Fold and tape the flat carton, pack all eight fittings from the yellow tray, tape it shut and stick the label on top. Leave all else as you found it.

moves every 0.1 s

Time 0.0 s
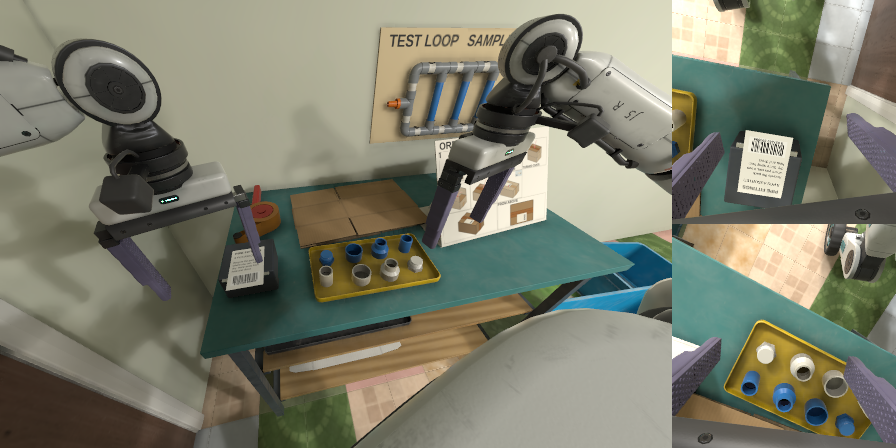C540 R554570330500600500415500448128e615535302 L448574306500600500415500448128e401516249 E469540

hold
R495502500499501500500
R488504501498503500500e492501511 Le500501500
R483505502497505500500e488501514
R482505502497505500500e486502515
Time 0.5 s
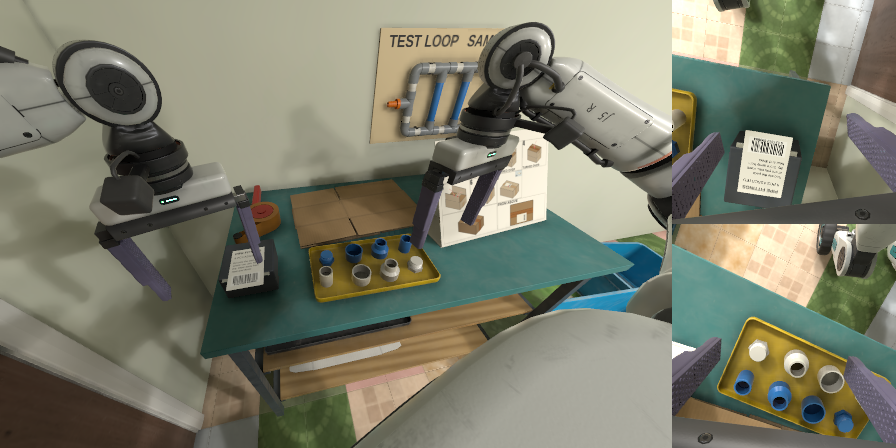C540 R548572330500600497412498452128e612536306 L448574306500600500415500448128e401517249 E469540

R482506501496505500500e487503516
R479510502497506500500e486503516
R471519503498508500500e483506518
R467529503499510500500
R469537503502511500500
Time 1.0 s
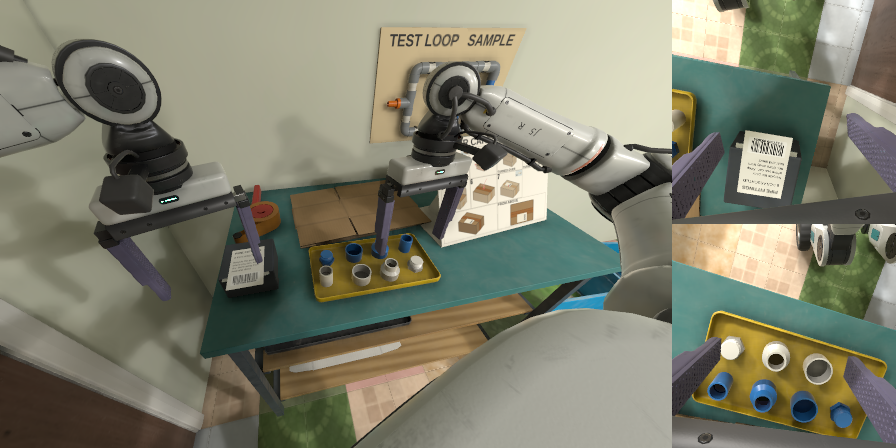C540 R534582331500600493406497466128e603539315 L448574306500600500415500448128e401516249 E469540

R473542503504511500500
R476543503506510500500
R481536503505508500500
R490519501503504500500
hold
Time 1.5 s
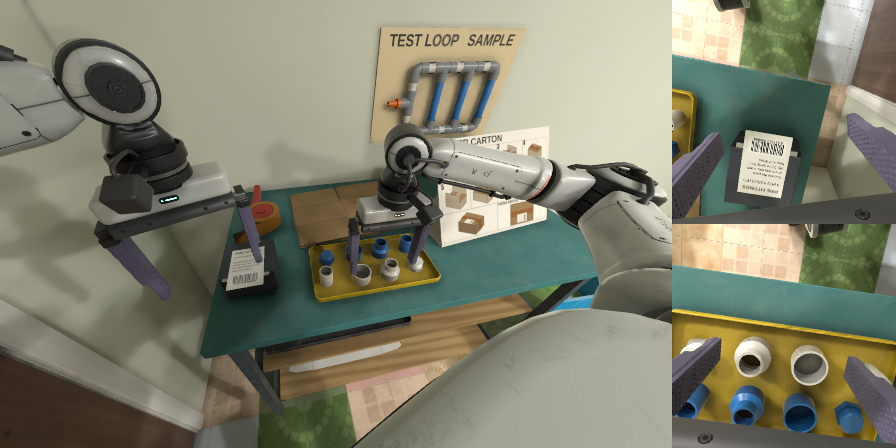C540 R524599332501600500402500480128e597545319 L448574306500600500415500448128e401516249 E469540

R500500500
hold
R500506501
R500520500
R500530500
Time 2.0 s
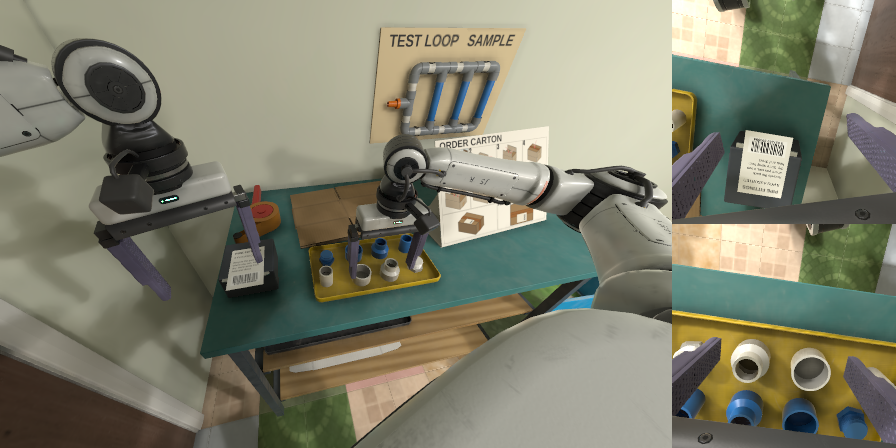C540 R524605332500600500402500479128e597546319 L448574306500600500415500448128e401516249 E469540

R500531500
R500527500
R500521498
R501514495
R502506491
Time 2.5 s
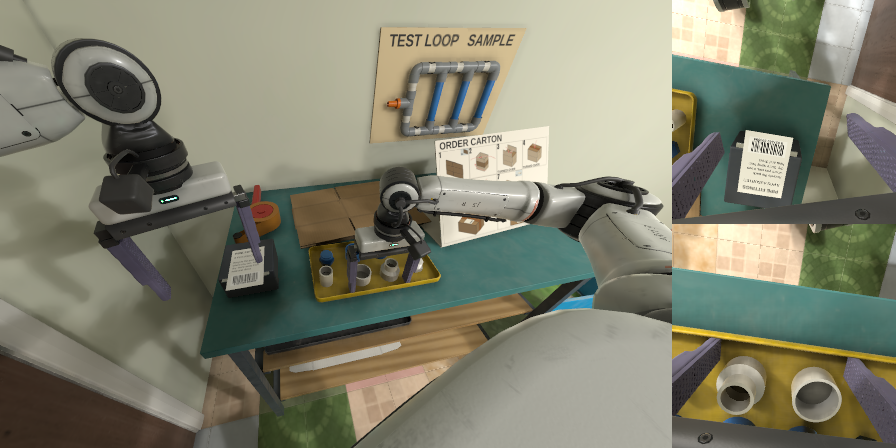C540 R524616331500600500402500479128e598550318 L448574306500600500415500448128e401516249 E469540

R503501487
R504501482
R504501481
R504500481
R503500484
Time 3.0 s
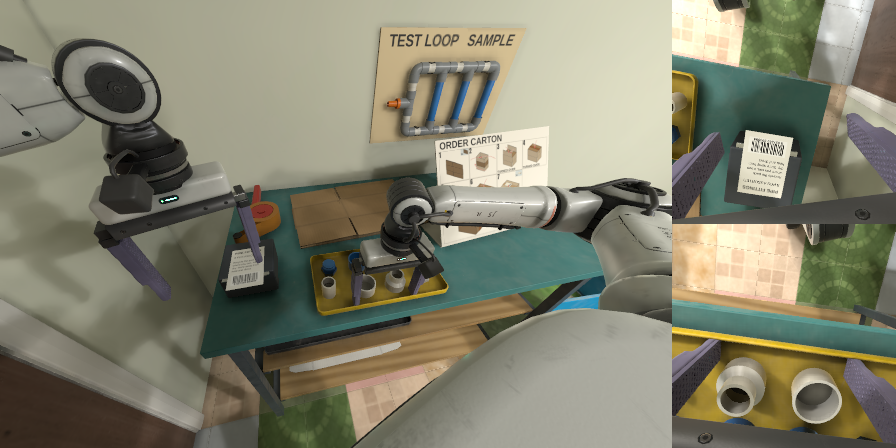C540 R526616323500600500402500480128e601549315 L448574306500600500415500448128e401516249 E469540

R502500491
hold
hold
R500491502
R499481503
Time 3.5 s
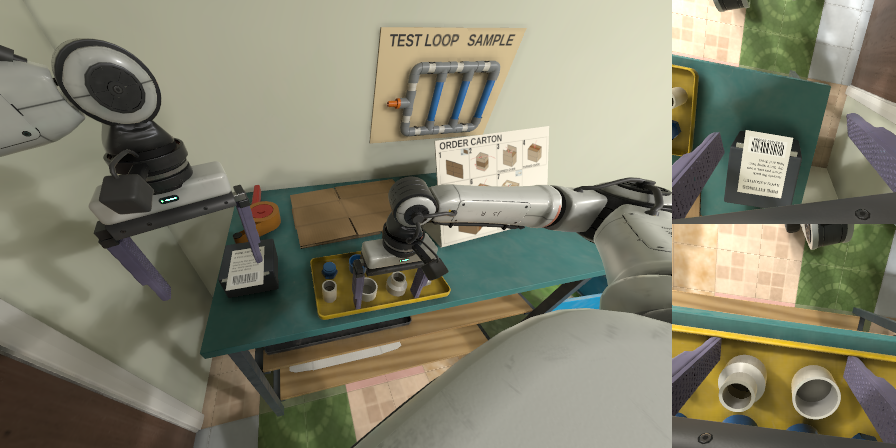C540 R527613321500600500402500479128e601548315 L448574306500600500415500448128e401516249 E469540

R499471503
R499465502e498487504
R500463501e497488504
R500465500
R500479500
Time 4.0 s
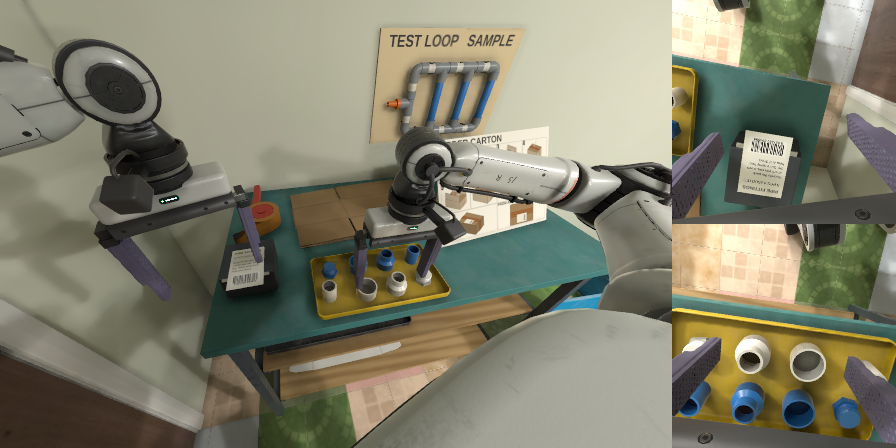C540 R526595322500600500402500479128e600543317 L448574306500600500415500448128e401516249 E469540

hold
hold
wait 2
R500499500
R500495500e500494500 L500495500e500494500
R500487500e500486500 L500487500e500486500
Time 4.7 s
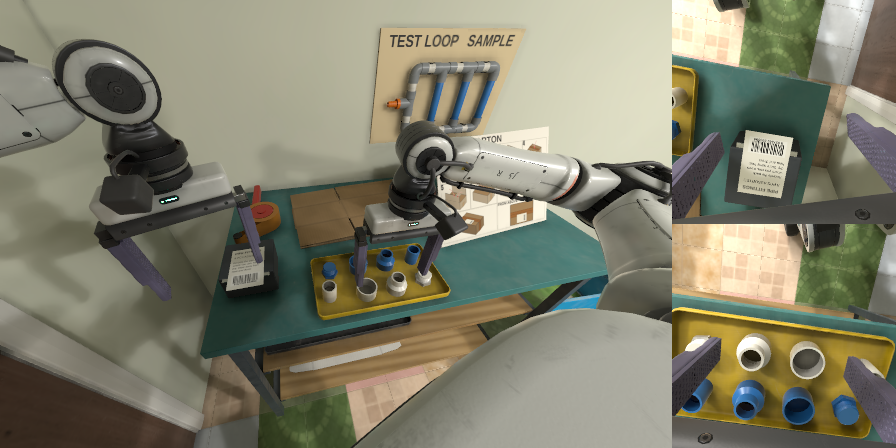C540 R526595322500600500402500479128e600543317 L449574306500600500415500448128e401516249 E469540

R500480500e500480500 L500479500e500479500
R500476500e500477500 L500476500e500476500
R500474500e500476500 L500474500e501476500
R500475500e500478500 L500475500e501478500
R500480500e500481500 L500480500e500480500
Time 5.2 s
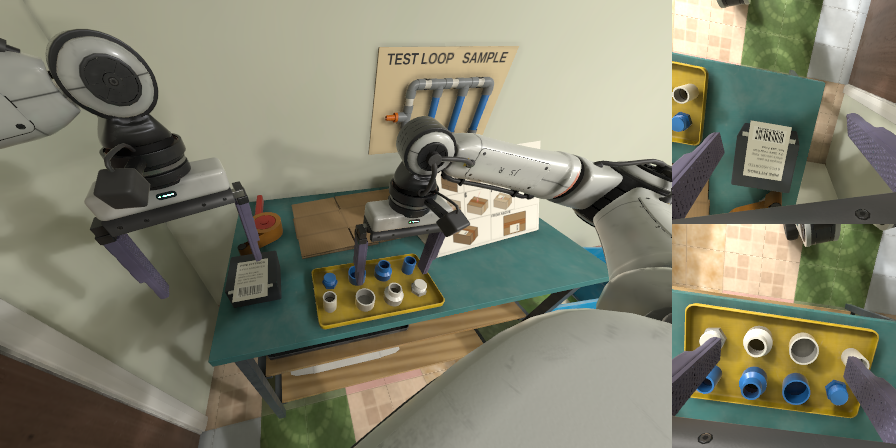C540 R526593322500600500402500479128e600542317 L448572306500600500415500448128e401516249 E469540

R500488500e501483499 L500488500e499484500
hold
hold
hold
hold
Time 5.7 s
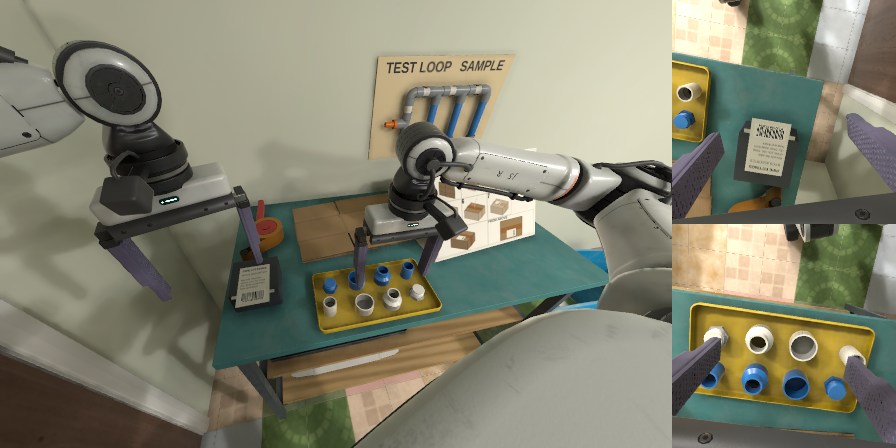C540 R526595322500600500402500479128e600543317 L448574306500600500415500448128e401516249 E469540

hold
B499500498
B497500492
B493500483
B489500472
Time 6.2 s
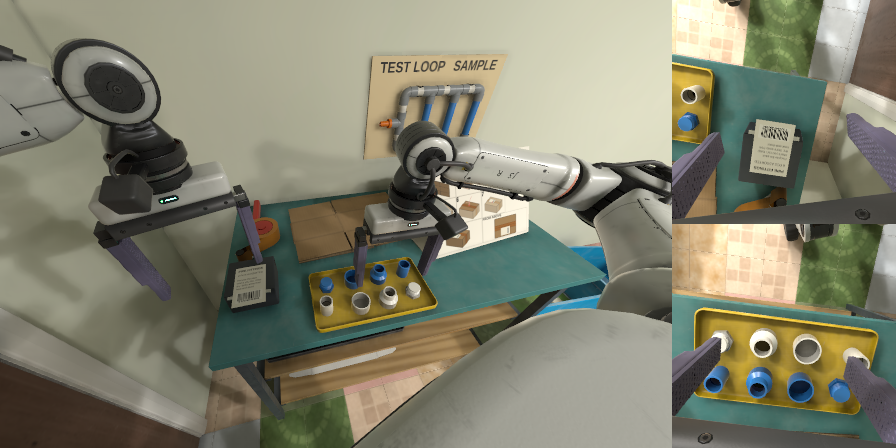C540 R527595322500600500402500479128e600543317 L449574306500600500415500448128e401516249 E469540

L502499500 B485501462
B482501453
R501500500 B479501445
B476501438
R501500499 L501500500 B473502432
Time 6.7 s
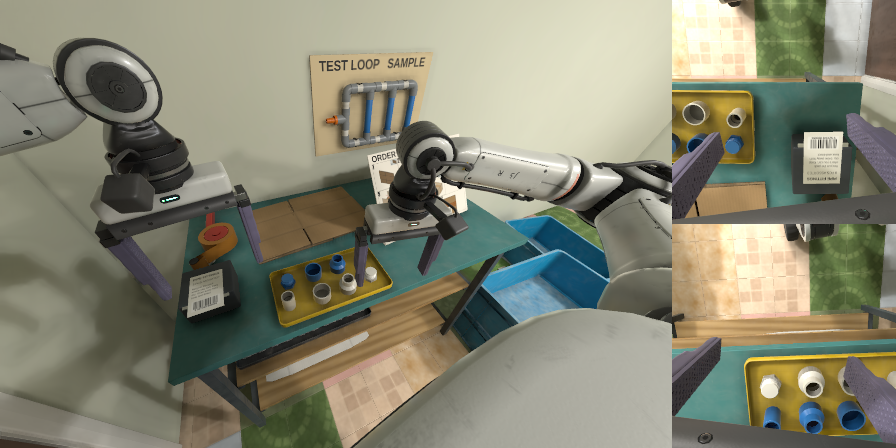C540 R527595322500600500402500479128e600543317 L449574306500600500415500448128e401516249 E469540

B472502427
R500499499500501500500 B471502423
B470502422
B469502421
B470502422
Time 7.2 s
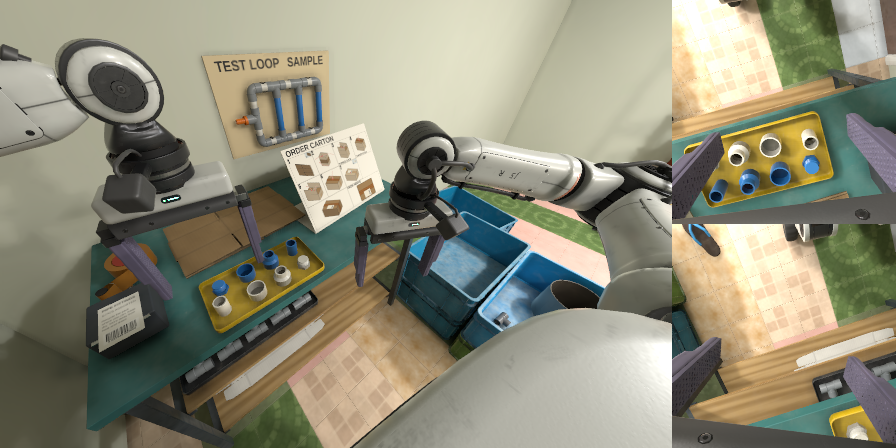C540 R527595322500600500402500480128e600543317 L449574307500600500415500448128e401516249 E469540

R500500500 B471502425
B472502429
B474502433
B477502439
B480501447
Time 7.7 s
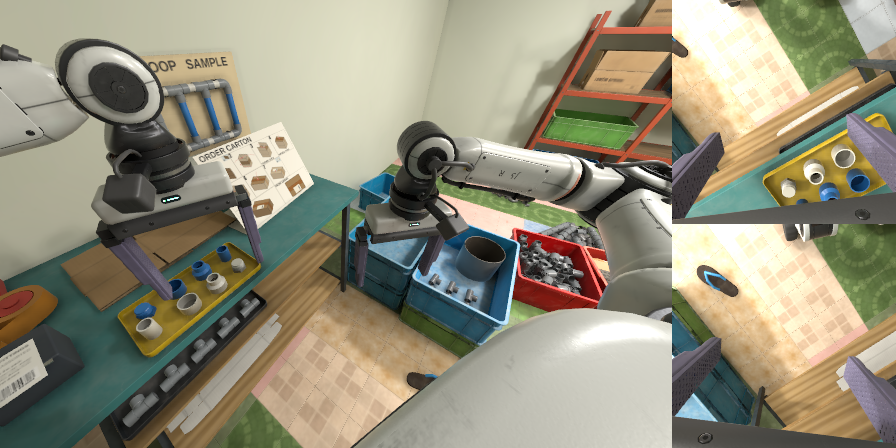C540 R527595322500600500402500480128e600543317 L449574307500600500415500448128e401516250 E469540

B483500455
L499500500 B486500464
R499500500 B490500474
B494500484
R498500501500499500500 L498501500 B499500494
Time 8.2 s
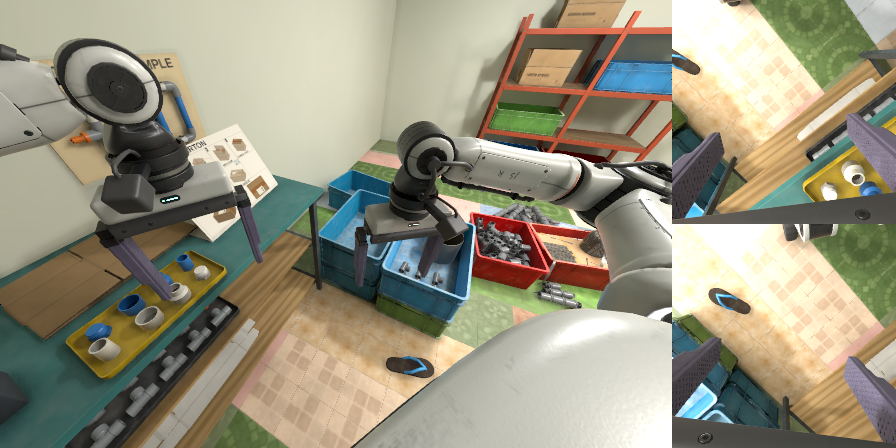C540 R526595322500600500402500480128e600543317 L449574307500600500415500448128e401516249 E469540

B506500497
B516500495
B527500491
B537500487
B545499484
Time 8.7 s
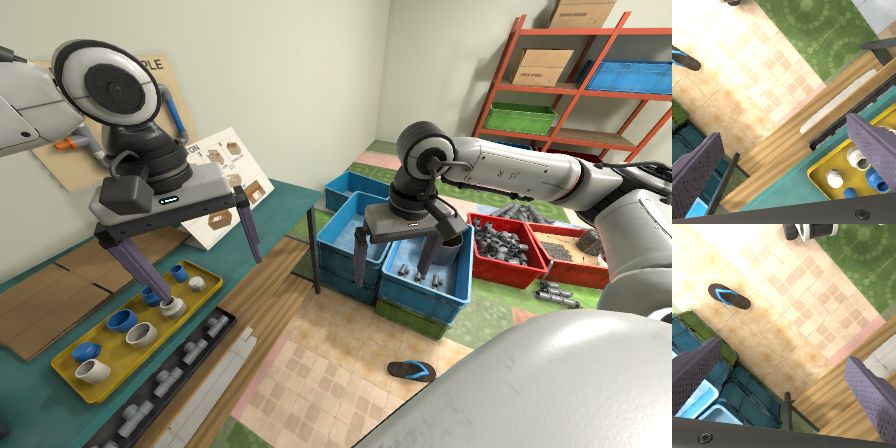C540 R526595322500600500402500479128e600543317 L448574306500600500415500448128e400516249 E469540

L500500501 B553499481
B559499479
B563499478
B565499477
R501500500 B566499477
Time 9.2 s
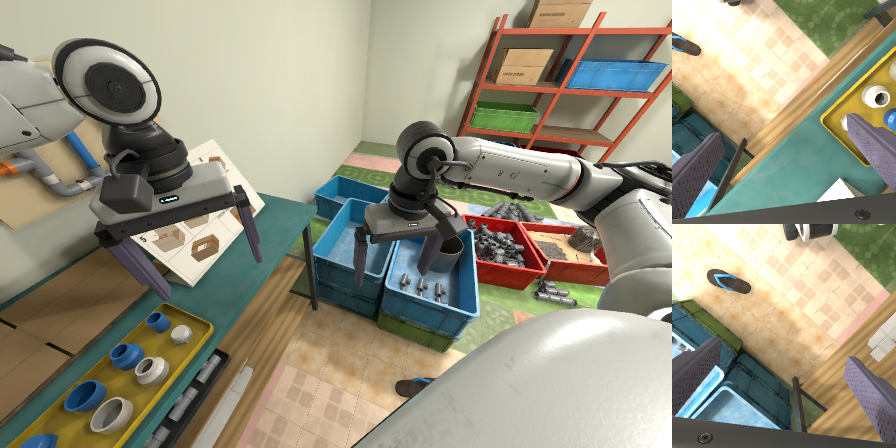C540 R526595322500600500402500479128e600543317 L449574306500600500415500448128e401516249 E469540

B565498477
B563498478
B558499480
B552499482
B544499484
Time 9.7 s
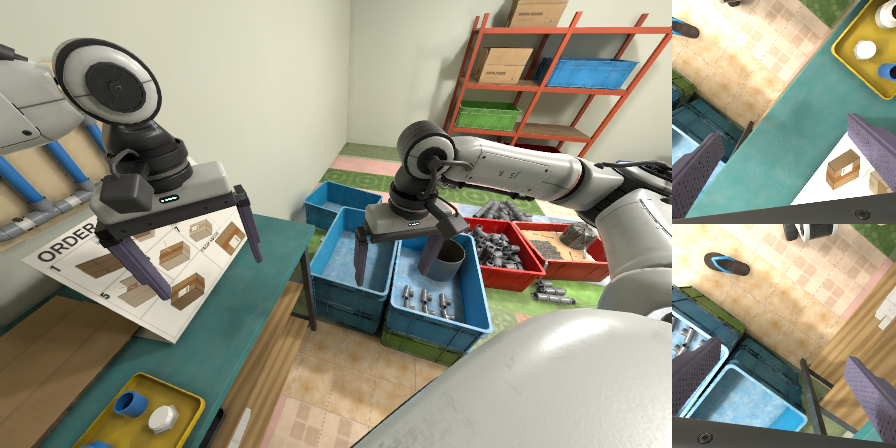C540 R527595322500600500402500479128e600543317 L449574306500600500415500448128e401516249 E469540

R500500499 B536500487
B526500491
B516500494
B506500498
B500500504
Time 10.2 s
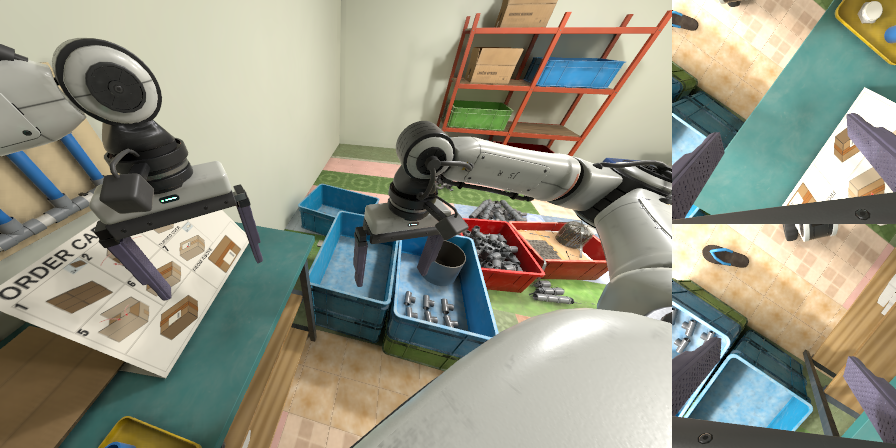C540 R526595322500600500402500479128e600543317 L449574306500600500415500448128e401516249 E469540

B499500512
B500500520
B501500527
L499500500 B501500534
R499500500 B501500542
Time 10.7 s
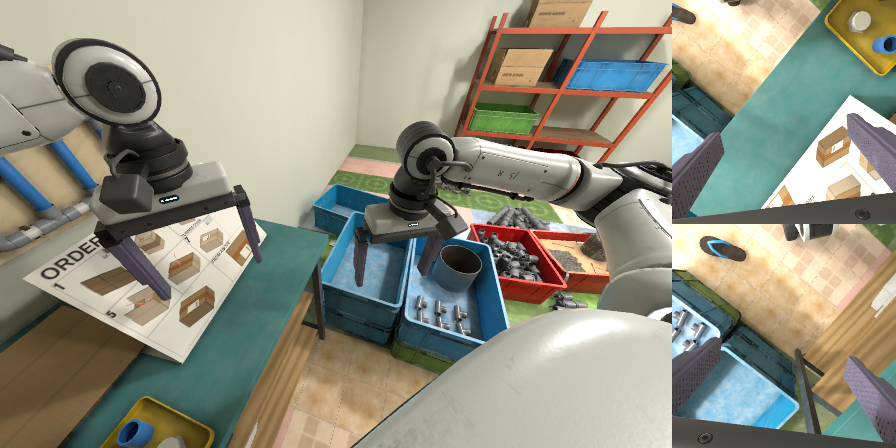C540 R526595322500600500402500479128e600543317 L448574306500600500415500448128e401516249 E469540

L499500499 B501500548
B501500554
B501500560
B500500565
B500500569
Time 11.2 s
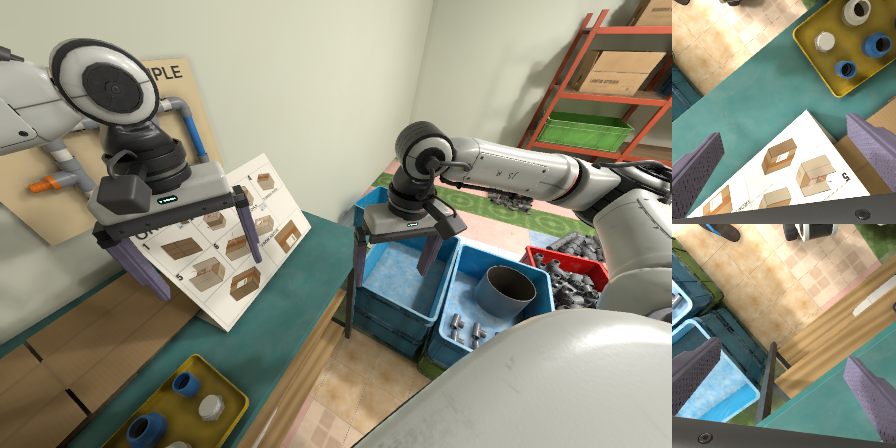C540 R526595322500600500402500479128e597543320 L448574306500600500415500448128e400516246 E469540

B501500573
B501500577
R499500500 L499500500 B501500579
B501500581
B500500582
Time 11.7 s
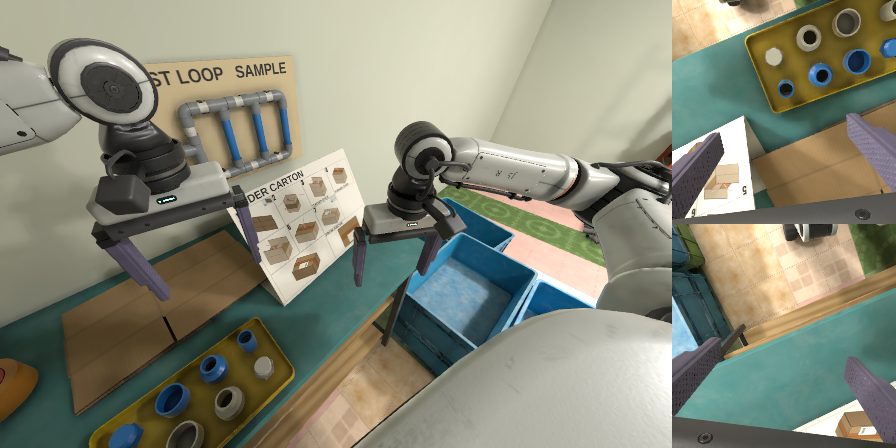C540 R526595322500600500402500479128e599543318 L448574306500600500415500448128e400516249 E469540

B500500582
B501500581
B501500580
B501500579
B501500577
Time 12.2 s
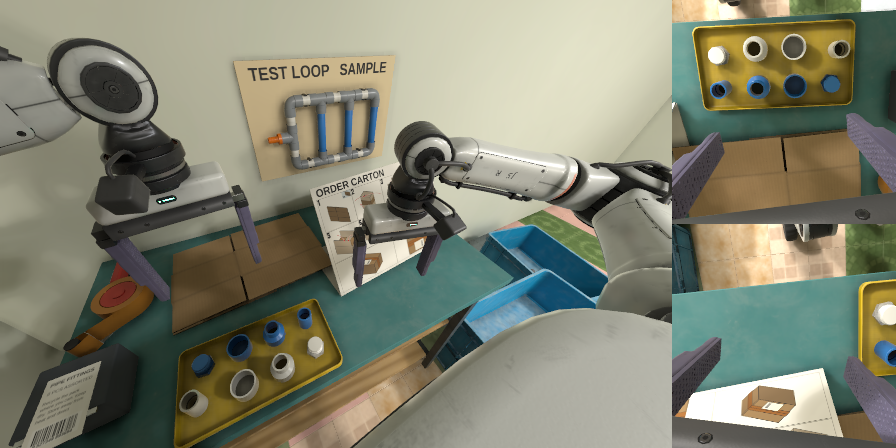C540 R526595322500600500402500479128e596543320 L448574306500600500415500448128e399516245 E469540

B501500573
B500500569
B500500564
B500500559
B501500553
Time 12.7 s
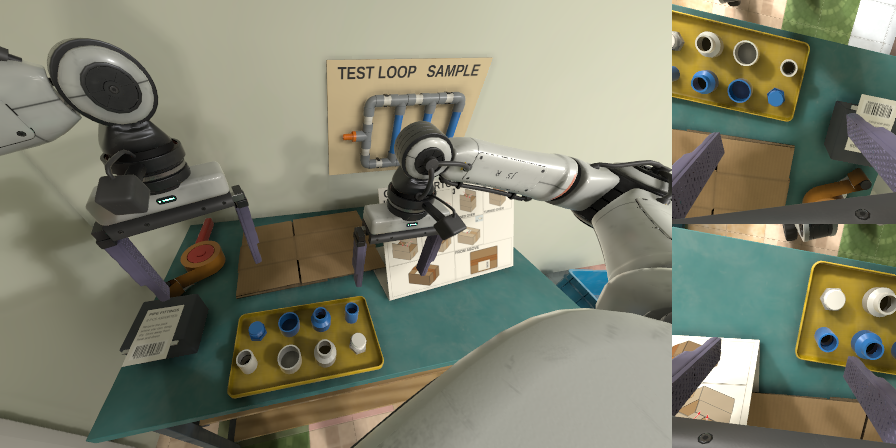C540 R526595322500600500402500479128e599543318 L448574306500600500415500448128e400516249 E469540

B501500547
R501500500 L501500500 B501500540
L501500500 B500500533
B500500526
B500500519
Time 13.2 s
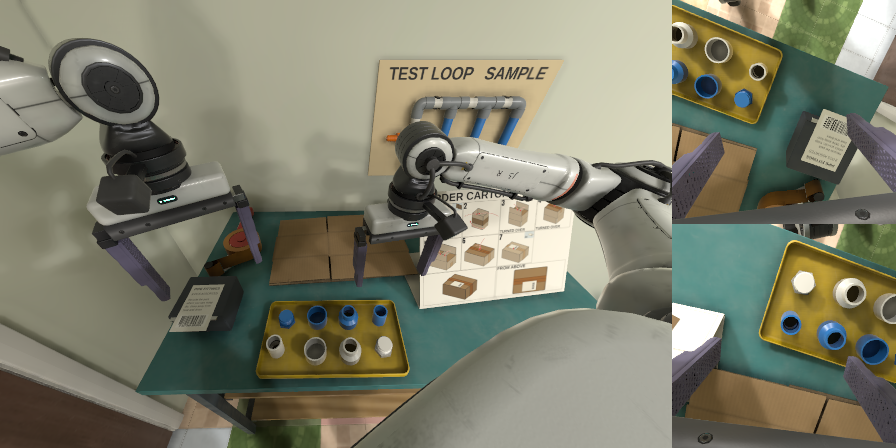C540 R526595322500600500402500479128e600543317 L448574306500600500415500448128e400516249 E469540

B500500511
R501500500 L501500501
hold
hold
hold
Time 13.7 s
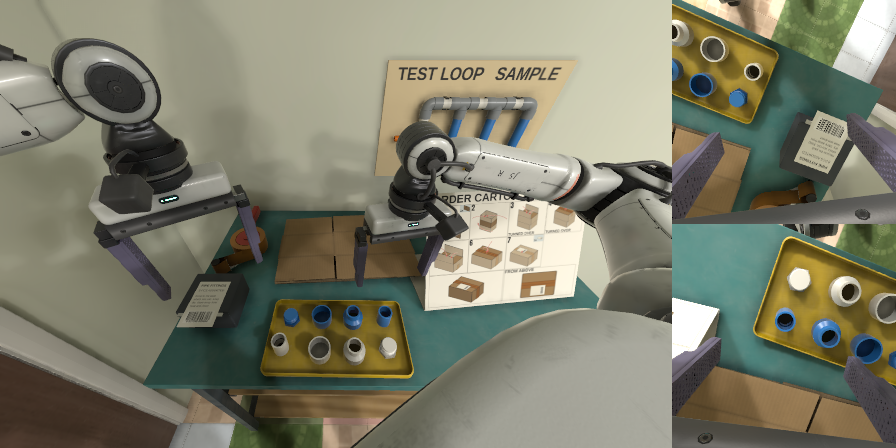C540 R526595322500600500402500479128e600543317 L448574306500600500415500448128e401516249 E469540

R518491503499507499460 L487510511506504501492
R536481505498515499460 L476520521512509503484
R543477506498518499460 L472522523514510504500
R543478506497517498500 L473518522514511505476
R542479506497517497500 L474516521514511505500
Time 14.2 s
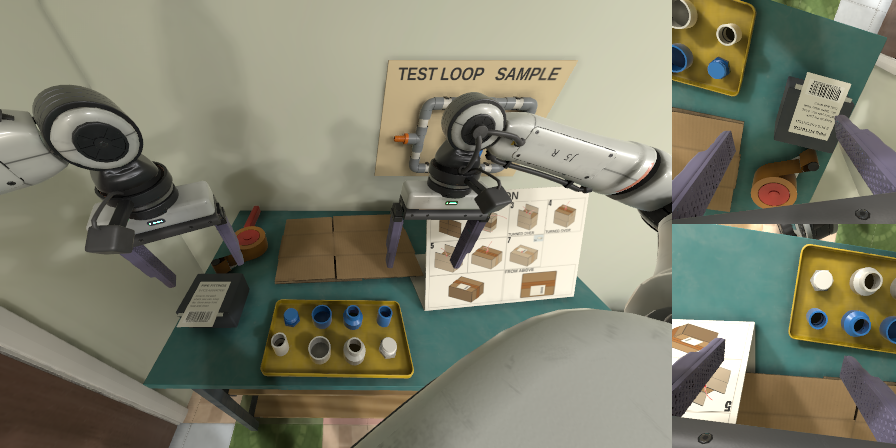C540 R543586324501600496400501504109e612537305 L437583316496598519408504461104e393522244 E469540

R542479506497517497460 L475515519514511506492
R542479506497517498460 L477512517514511506500e485506483
R541479506498517498460 L480508516513511507492e487505484
R538481506498516497460 L483505514511510507500
R534483507498515497468e505494488 L486505512510509506500
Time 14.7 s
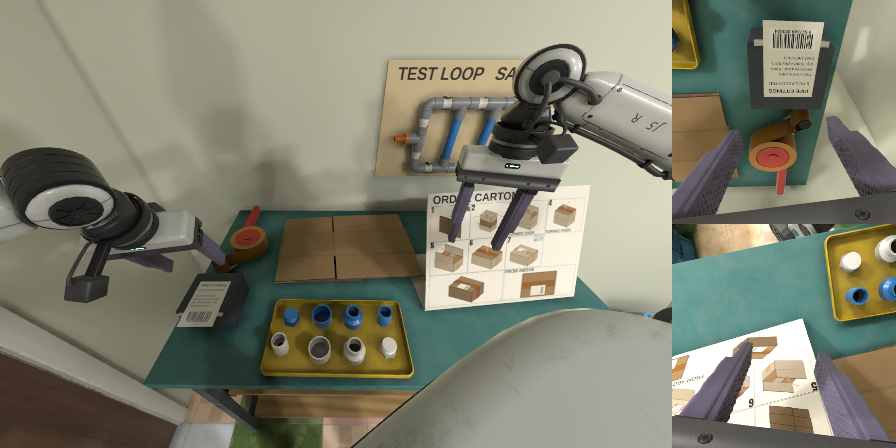C540 R564575328502600492405504532065e621533292 L426588324491590542402500480088e386526236 E469540

R531485508498514496500e504485488 L487503512510509506492
R530485509498514495500e503478489 L488500510511509507500
R529485511498514495500e500475492 L489498510511510507492
R529486514499515494500e498476495 L490497510511511508500
R528487516499516493500e494474500 L491495510511511508500
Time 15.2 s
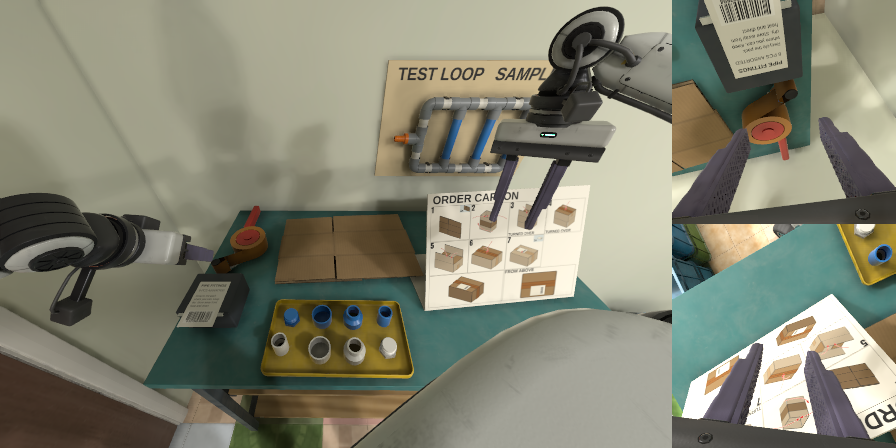C540 R582566334507599486421514559044e622522287 L419588331490578562401487500072e381530229 E469540

R525488518498516492500e491475505 L493493509511510508500
R522490521498515491500e488478511 L494491508512510509500
R518493523499514489500e483473514 L497489507512511509500
R514495524499513488500e476463515 L498488506511511509497
R510497525498512488500e466457519 L499486505511511509497
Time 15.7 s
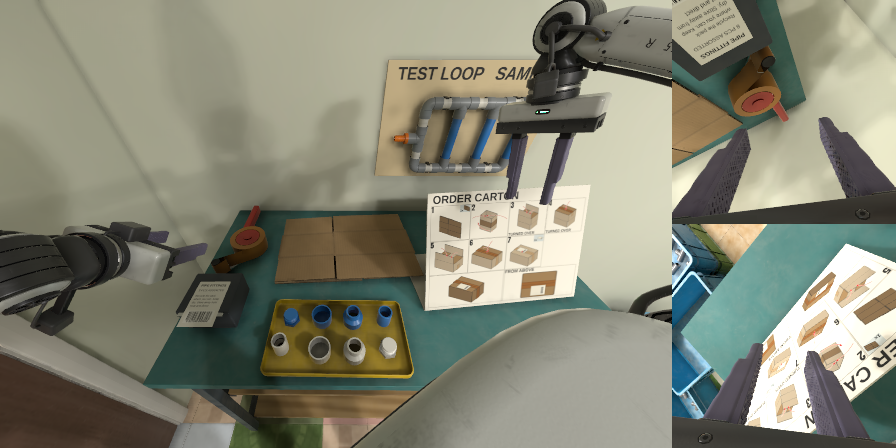C540 R593561345519596478444529578044e613507293 L416583335493561579406469515072e378532221 E469540

R506499528498512487500e458460524 L502485504511511509500
R503500529499511487500e452469529 L504484503511511510500
R502500530499511487500e451482532 L505483503511511510500
R502500530499511486500 L506482502511510510500
R502501529498510486500 L507481500511510510500
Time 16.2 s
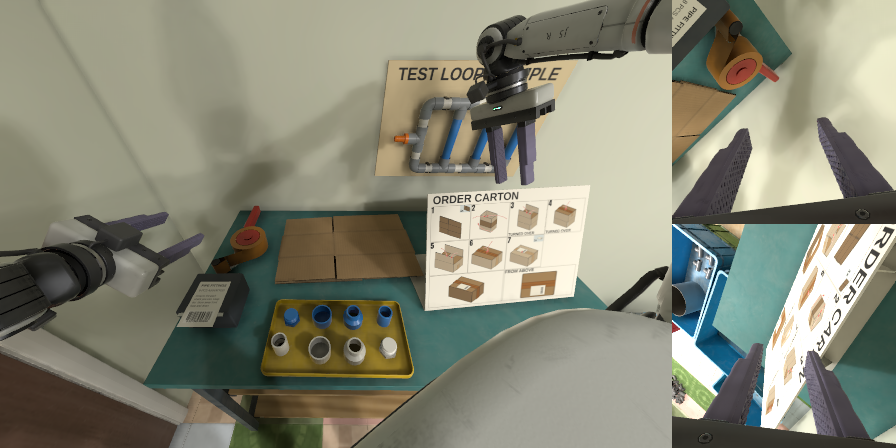C540 R595560361537587468472543586044e588494310 L418574337500543590418448525069e375535215 E469540

R502501529498510486500 L509481499511511509500
R501501525499509488500 L508483499510510508500
R500501514500505493500 L505491499505505505500
hold
L501499500501500500500
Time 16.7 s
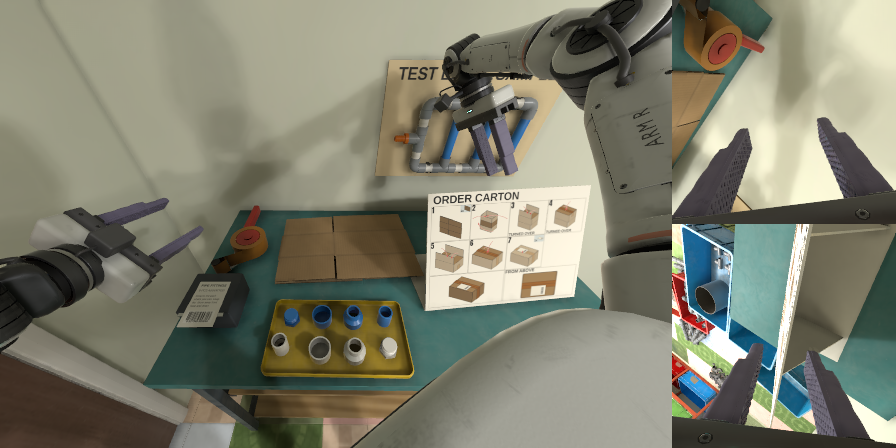C540 R595561371546580461490549587044e571502323 L422567336508531595429435527069e374536211 E469540

L500500500
R500500501500500500500
hold
hold
R508513494 L505492498504505504500
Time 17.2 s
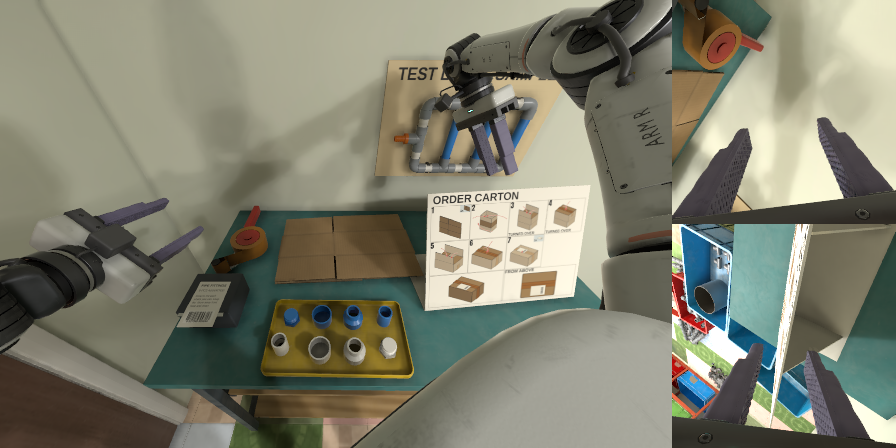C540 R595561371546580461490548587044e571502323 L422567336508531595429435527069e374537211 E469540

R515526489 L510484497508509509500
R517528488 L513480495510511511500
R514524490 L515480494511511511500
R510519491 L514482493511511511500
R508514493500500500460 L514483492510510511500
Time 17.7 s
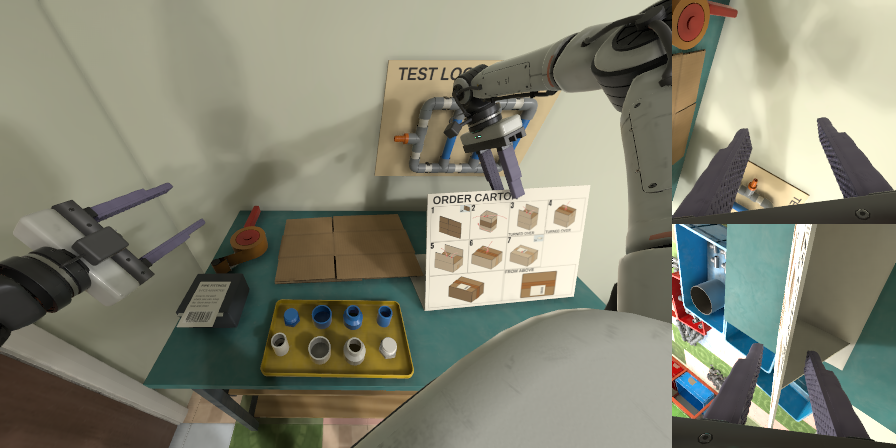C540 R603574366546580461490548587044e580502319 L428558333522516596448418525069e373539206 E469540

R505507496500500500460 L515483491510510511500
R502502499500500500460 L516484490510510511500
R504500501500500500467 L516485489510511511500
R509500501 L517486488509511511500
R518500502 L516488488509510511500
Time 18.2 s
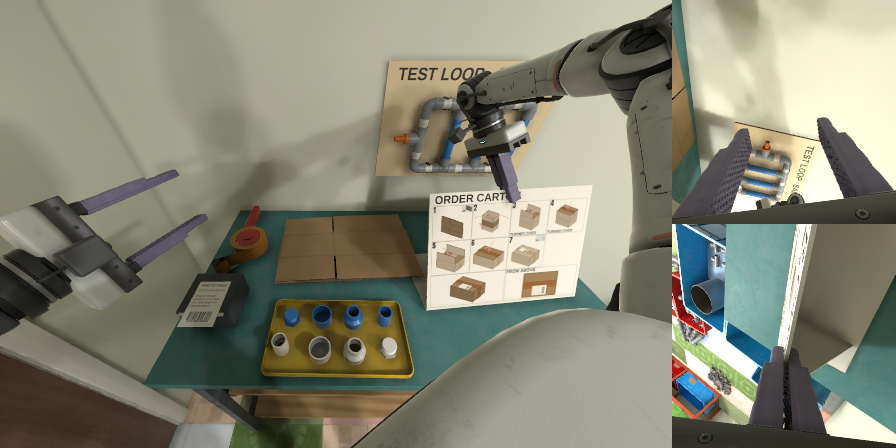C540 R606575365546579460490549587003e582503319 L437549328538506592472406517069e373540201 E469540

R525500503 L517488488509510511500
R527500503 L517490486509510511500
R527499503 L516490485509510512500
R525497503 L515492485509510512500
R521493503 L515492485509511512500
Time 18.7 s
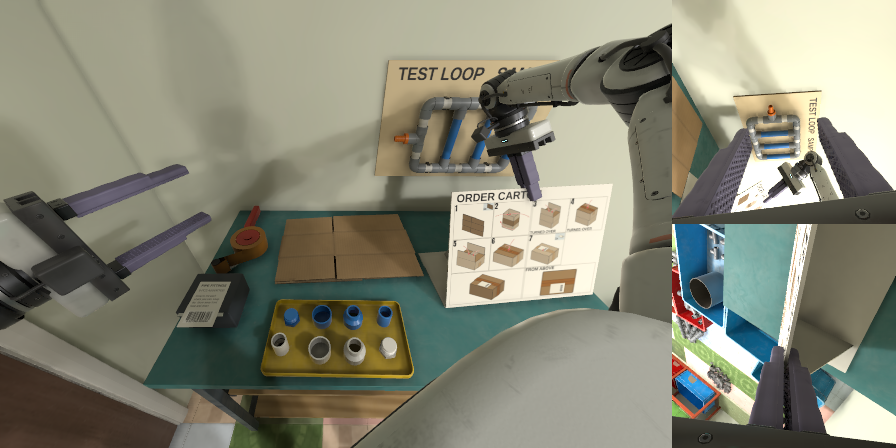C540 R620575366546580461490549587003e586507319 L446544320554501584496400504069e372542198 E469540

R518487502500498500500 L515495484509511512500
R515482502500495499500 L514495483509510512500
R510486502500489499500 L513497482509510512500
R506494503499485500500 L513498481509511512500
R504498503499483500500 L512500481509511512500
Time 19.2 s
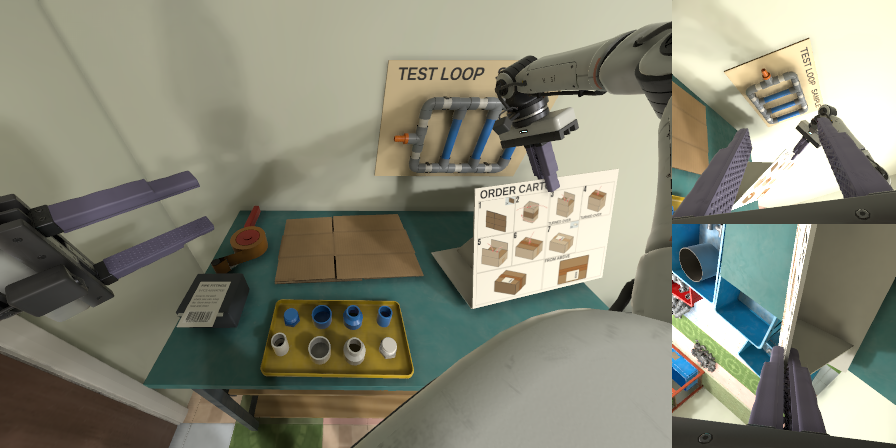C540 R627570368551580468480548585003e589503315 L453542312568502573517402487069e372543196 E469540

R504499503499483500500 L511501482508510513500
R504499502499483501500 L510502482508510513500
R504499502499483501500 L509503481508510512500
R505499501499483500500 L507505482507510512500
R507499500499483500500 L506505482507510512500
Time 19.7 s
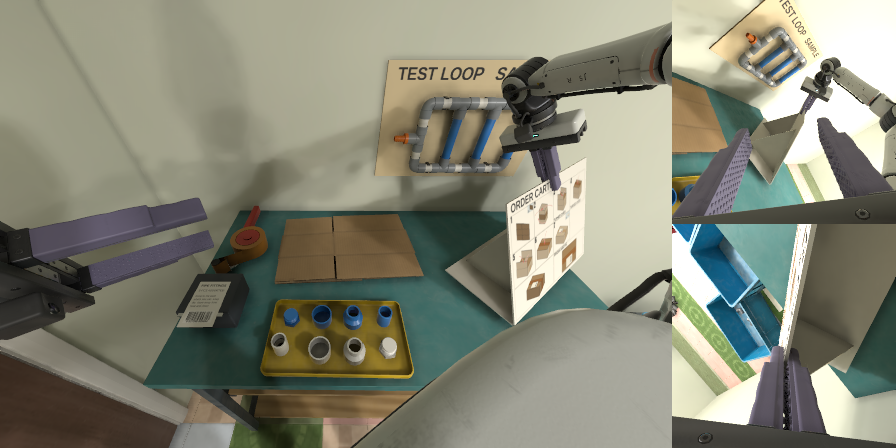C540 R630569370559580488450548572003e598497305 L459543301580511559537413466069e372543194 E469540

R509499499499483500500 L505505482508510512500
R510499497499484500500 L504507482507510512500
R511499495498484500500 L502508482507510512500
R512499495498483500500 L501509482507510512500
R513498494499483500500 L499510482506510512500
